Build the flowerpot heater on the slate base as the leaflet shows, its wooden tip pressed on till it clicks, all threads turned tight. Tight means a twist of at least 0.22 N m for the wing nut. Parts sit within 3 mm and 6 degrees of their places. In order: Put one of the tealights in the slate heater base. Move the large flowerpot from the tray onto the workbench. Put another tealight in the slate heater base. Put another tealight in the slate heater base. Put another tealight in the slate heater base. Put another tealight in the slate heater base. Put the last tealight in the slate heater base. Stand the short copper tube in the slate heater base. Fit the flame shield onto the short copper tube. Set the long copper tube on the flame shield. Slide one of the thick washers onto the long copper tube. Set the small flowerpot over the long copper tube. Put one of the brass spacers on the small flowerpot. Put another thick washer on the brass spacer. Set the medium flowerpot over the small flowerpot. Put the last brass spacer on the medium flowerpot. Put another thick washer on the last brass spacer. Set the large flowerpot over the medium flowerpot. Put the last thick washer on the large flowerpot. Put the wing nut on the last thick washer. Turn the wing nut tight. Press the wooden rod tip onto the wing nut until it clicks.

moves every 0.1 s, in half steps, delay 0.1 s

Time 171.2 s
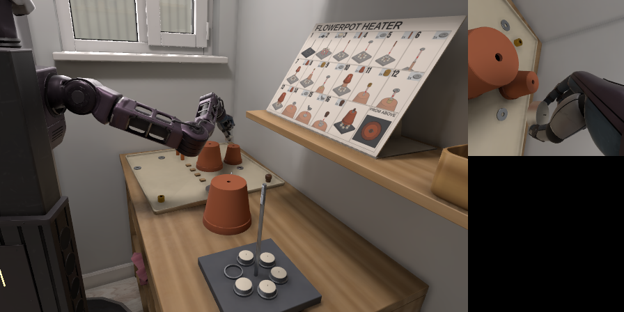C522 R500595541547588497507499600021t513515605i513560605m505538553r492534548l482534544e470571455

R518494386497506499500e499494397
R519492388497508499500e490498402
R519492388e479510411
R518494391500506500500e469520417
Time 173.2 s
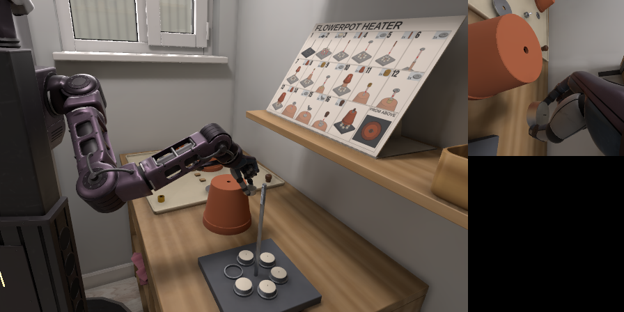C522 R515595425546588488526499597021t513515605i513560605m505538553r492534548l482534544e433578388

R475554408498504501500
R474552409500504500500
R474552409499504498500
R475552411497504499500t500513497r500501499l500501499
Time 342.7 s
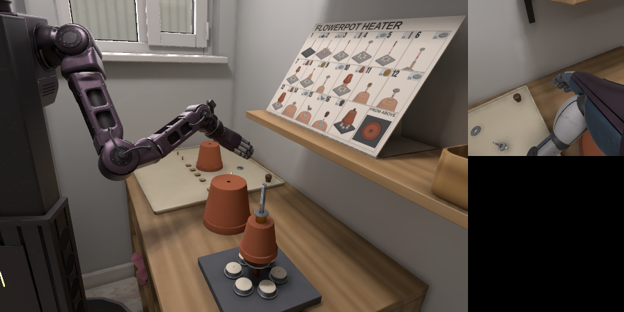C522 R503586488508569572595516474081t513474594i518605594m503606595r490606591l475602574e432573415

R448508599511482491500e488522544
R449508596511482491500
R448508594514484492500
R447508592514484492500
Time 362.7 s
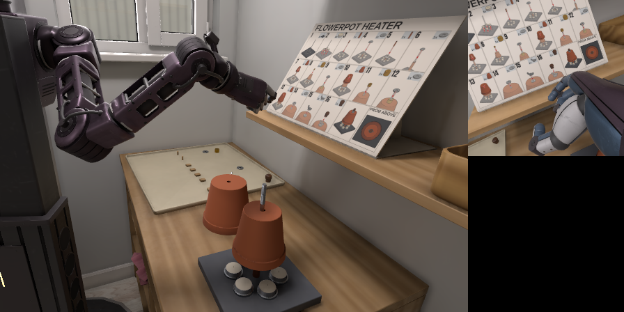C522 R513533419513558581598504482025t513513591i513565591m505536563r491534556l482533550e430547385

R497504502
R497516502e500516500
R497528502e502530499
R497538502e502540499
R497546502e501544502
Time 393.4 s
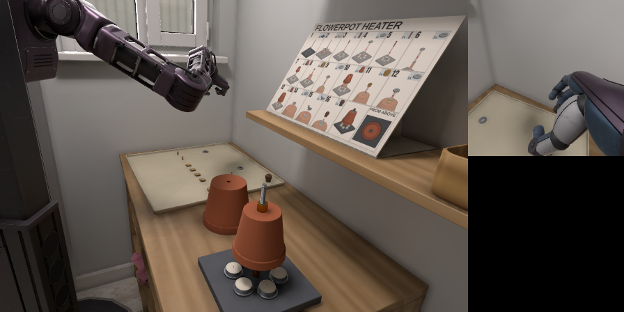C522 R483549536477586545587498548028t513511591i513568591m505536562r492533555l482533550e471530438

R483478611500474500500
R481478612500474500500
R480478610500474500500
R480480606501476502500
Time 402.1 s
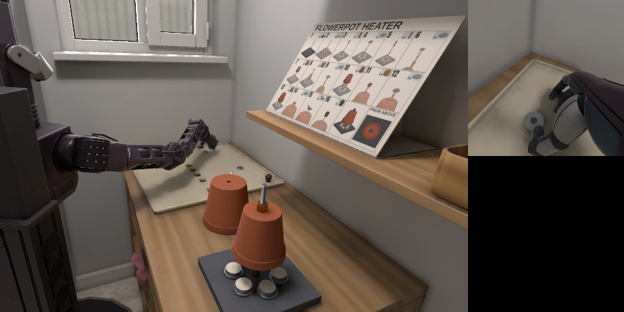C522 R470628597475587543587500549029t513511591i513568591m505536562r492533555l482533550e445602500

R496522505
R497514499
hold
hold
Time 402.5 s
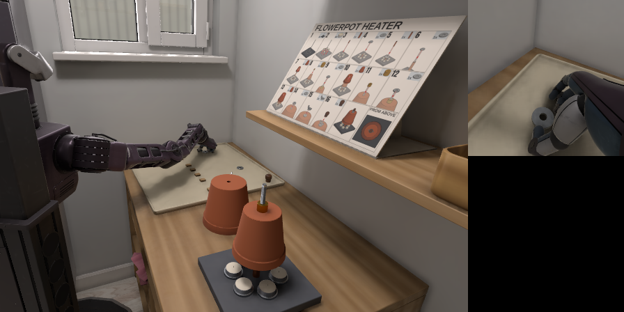C522 R469633599475587543587500549029t513511591i513568591m505536562r492533555l482533550e442602502

hold
hold
hold
R501498497
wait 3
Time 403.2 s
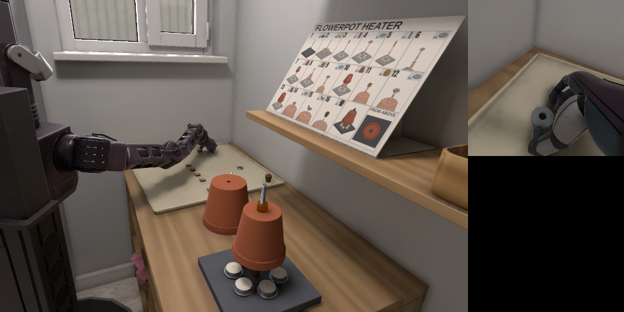C522 R470633599476587543587500549029t513511591i513568591m505536562r492533555l482533550e443602502

R497502499t500506500i500495500
R497506499
R497506499i501495500
Rt500501500i500495500
Rt500496500i501495500
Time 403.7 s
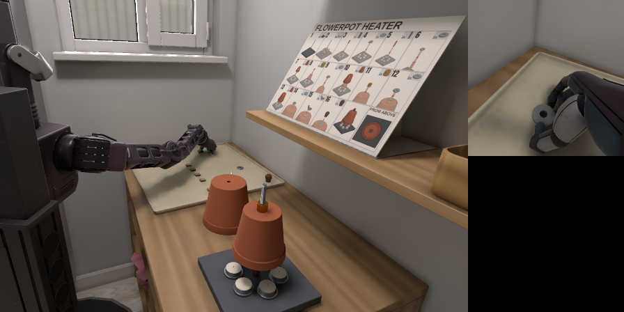C522 R470634599476587543587500549021t513516591i513563592m505536562r492533555l482533550e442602502

Ri501495500
Ri501495500
Ri500495500
Ri500495500
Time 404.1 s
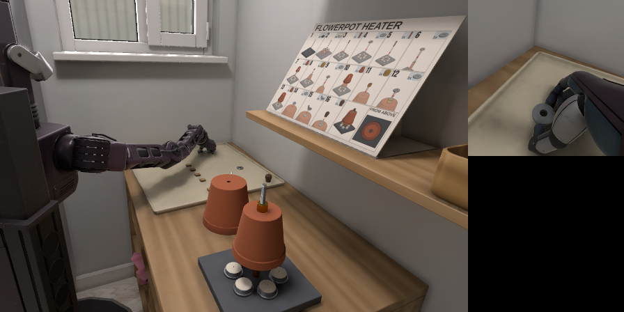C522 R470635599476587543587500549021t514513591i515557592m505536562r492533555l482533550e442602502

Ri500495500
Ri500497500
Rt500504500i501498499
Rt500506499i501497498m500500498r500500498l500500498
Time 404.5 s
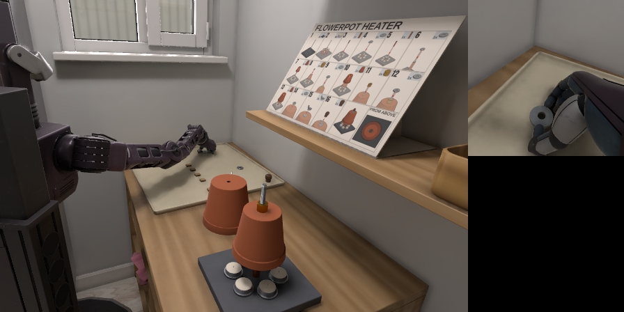C522 R470634599476587543587500549019t514512591i515552592m505536562r492533555l482533550e442602502

Rm500500497
Rt500505498i501493497r500500497l500500498
Rt500503498i501493497m500500497l500500498
Rt500504498i501492496r500500498
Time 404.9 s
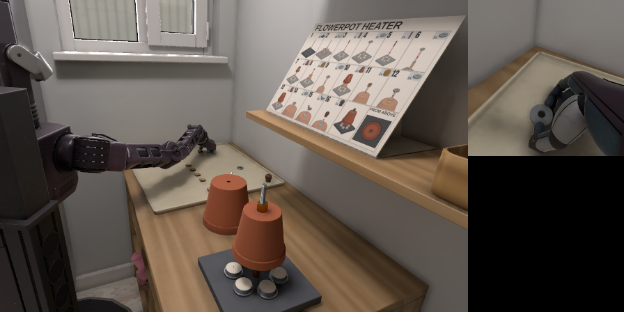C522 R470634599476587543587500549017t514516591i515554592m505537559r492533553l482533548e442602502

R497490499t499506498i501491496m500500497r500500498l501501498
R497474499i501490495r500500498
R501462493501498502500i502490496m500500497r500500498l500501498
R504462486501494506500t499502497i501494497r500501498l500500498
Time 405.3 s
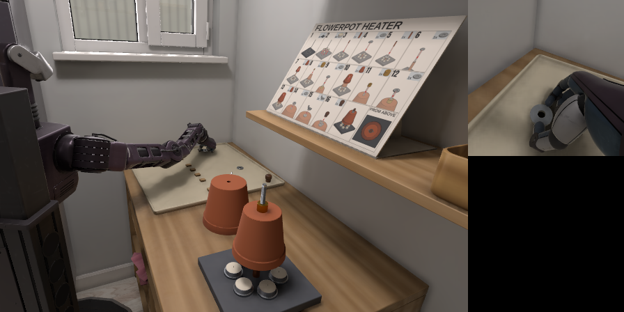C522 R470631599475587543587500549017t514516592i514554593m505537556r492533550l483534545e442602502

R507474480502492508500t500502497m500501498l500501499
R509488479500490509500i501493497m500501500r499501499
R506498483498492505500r499501500
R502498492499496503500
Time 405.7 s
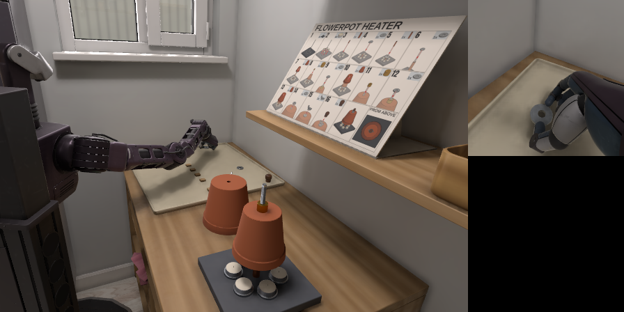C522 R471627595468585542584505554017t514516591i514555593m505537554r492534548l482535544e447602499

hold
hold
hold
R499492498
R499484498e503486498
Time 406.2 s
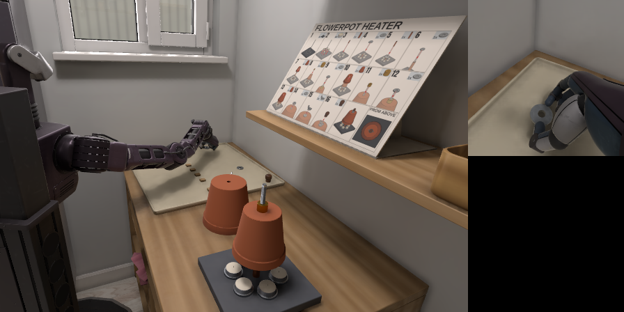C522 R471627595467585541583505555017t514516591i514555593m505538554r491535549l482535544e447602499

R498478497e503476498
R498472497e501470497
R499466498e500466500
R497460499e500462500
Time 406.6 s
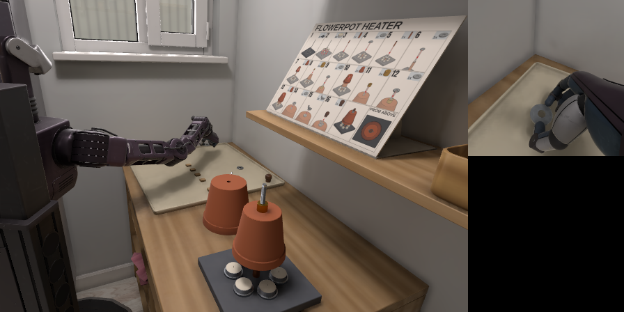C522 R471623595467585541583505555017t514516591i514555593m505538554r491535549l482535544e448598499

R499452498e500458500
R498446497e502456499
R496450498e500458500
R497454499e500458500
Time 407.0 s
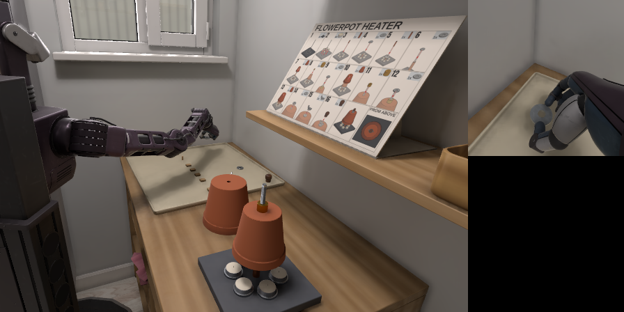C522 R471613595467585541583505555017t514516591i514555593m505538554r491535549l482535544e448589499

R497460499e500462500
R499462498e500464500
R499464498e500464500
R498464497e500464500
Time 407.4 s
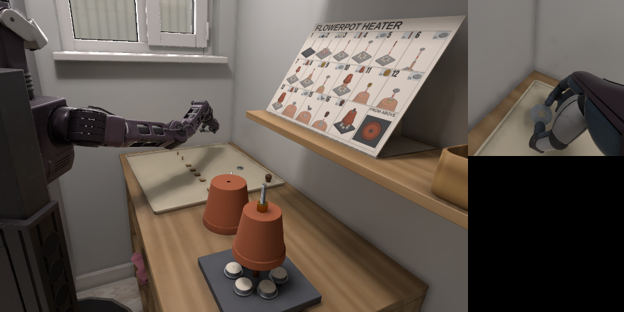C522 R471605595467585541583505555017t514516591i514555593m505538554r491535549l482535544e448581499

R498458497e500460500
R496454498e500456500
R497454499e500454500
R499456498e500456500
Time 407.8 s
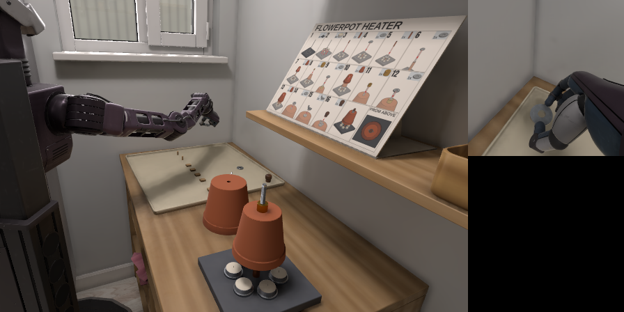C522 R471596595467585541583505555017t514516591i514555593m505538554r491535549l482535544e448573499

R499458498e500458500
R496458498e500460500
R496458498e500460500
R498458497t499502499i502492496e500458500
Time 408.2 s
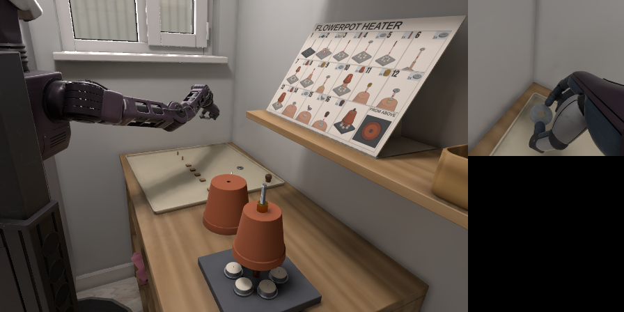C522 R471588595467585541583505555017t514516591i514555593m505538554r491535549l482535544e448564499

R499454498e500456500
R499456498e500458500
R498458497e500460500
R496456498e500458500
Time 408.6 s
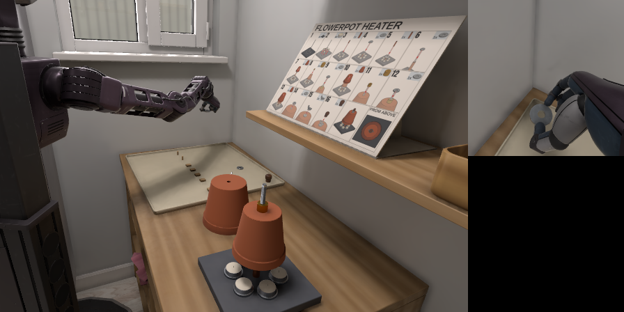C522 R472579595467585541583505555018t513516592i515554592m505538554r491535549l482535544e448555499

R496454498e500456500
R497452499e500454500
R499456498e500458500
R498458497e500462500
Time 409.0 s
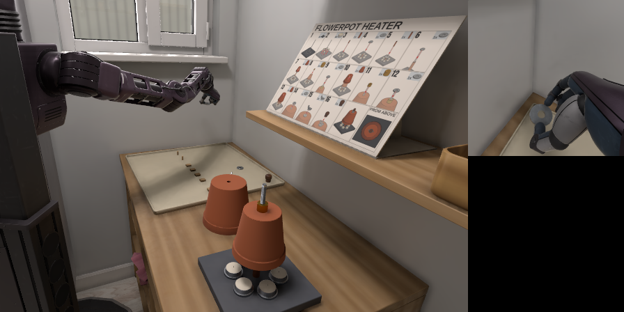C522 R471570595467585542583505555018t513516592i515554592m505538554r491535549l482535544e448546499

R498460497e500460500
R496456498e500456500
R496452498e500454500
R496452498e500454500
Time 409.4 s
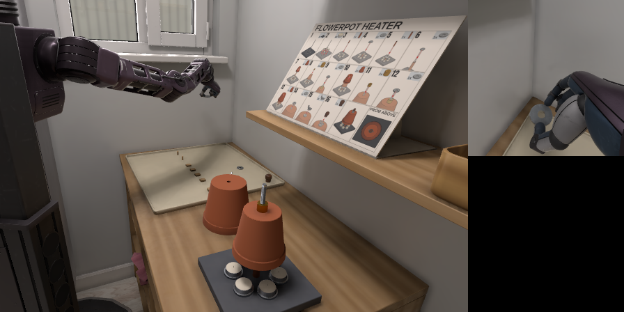C522 R471561595467585541583505555018t513516592i515554592m505538554r491535549l482535544e448538499

R499452498e500454500
R499456498e500458500
R498462497e500462500
R496458498e500458500
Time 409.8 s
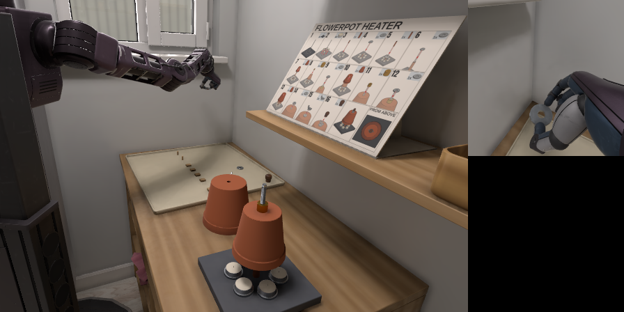C522 R472552595467585541583505555018t513516592i515554592m505538554r491535549l482535544e448529499

R496456498e500456500
R496452498e500454500
R498450497e500454500
R498452497t501503498i500493497e500454500
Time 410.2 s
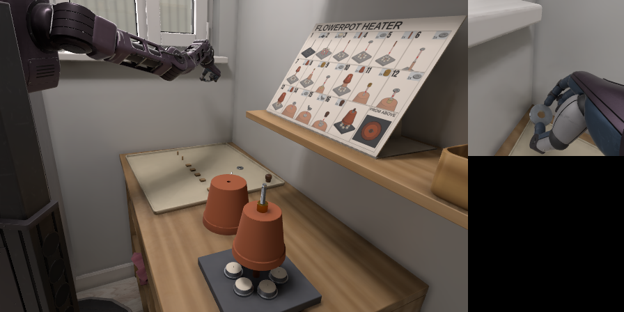C522 R471543595467585541583505555018t513516592i515554592m505538554r491535549l482535544e448520499

R497454499e500454500
R497458499e500458500
R498460497e500462500
R498464497e501462497
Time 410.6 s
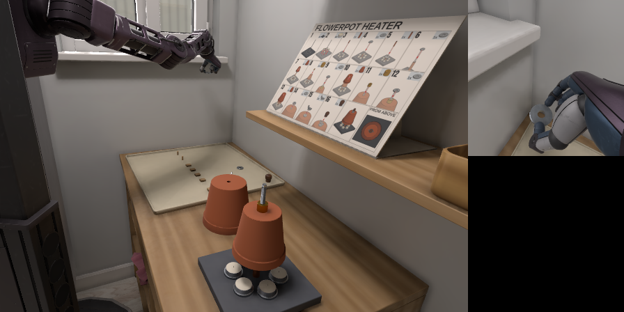C522 R472534595467585542583505555018t514516592i514554592m505538554r491535549l482535544e448510499

R496468498e499462498
R496474498e499470498
R496480498e500480500
R498486497e500488500
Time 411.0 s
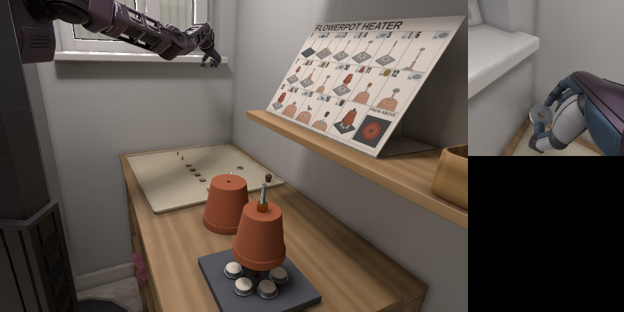C522 R471529595467585541583505555018t514516592i514554592m505538554r491535549l482535544e448503499

hold
hold
hold
hold
R498506480501502502500
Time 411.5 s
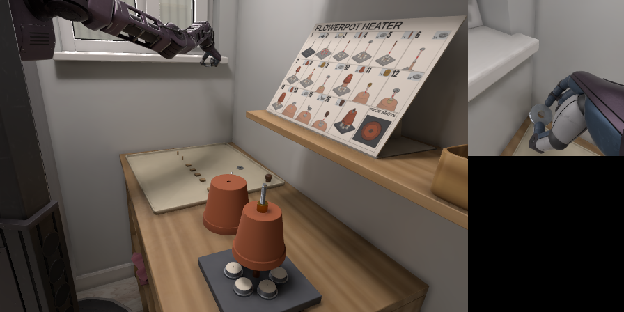C522 R472528595467585541583505555018t514516592i514554592m505538554r491535549l482535544e448502499

R498518460501506506500
R501532433501510511500
R501540412502512515500t500504498i502492497r500501499
R501548401500514516500t500505498i502491496m500500499l500500499
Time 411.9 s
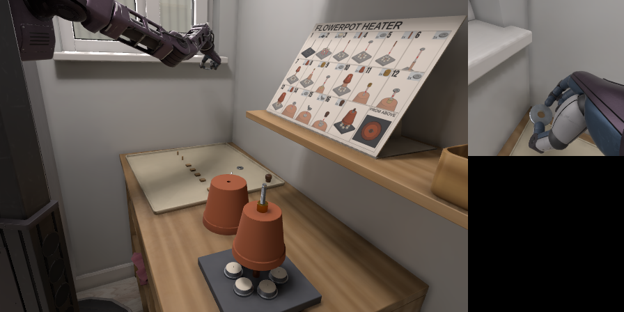C522 R472531588466583544585508552018t514516592i514554592m505538554r491535549l482535544e452510491

R500550399500516516500t500506497i502490495
R500550399501516518500t500506497i502489495r500501499
R502548398501514518500t500507496m500500499e534532393
R504542397501514518500
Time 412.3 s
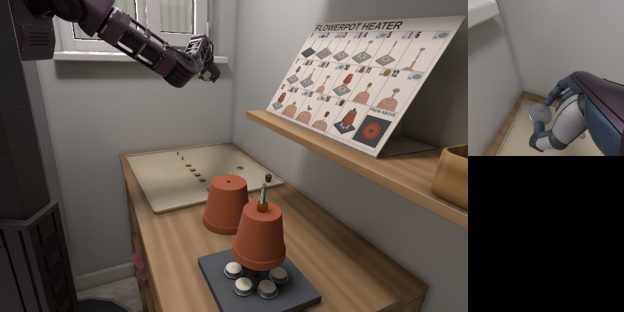C522 R473542567462579549589518541017t514517592i515555593m505538554r492536548l482535543e460522470

R507538395500516516500t500507498i500493498
R510532393499516510500t500506499
R510524412498514504500t500502502i499500504m500499510r500497508l500498507
R504510454497508499500t500502502i499501503
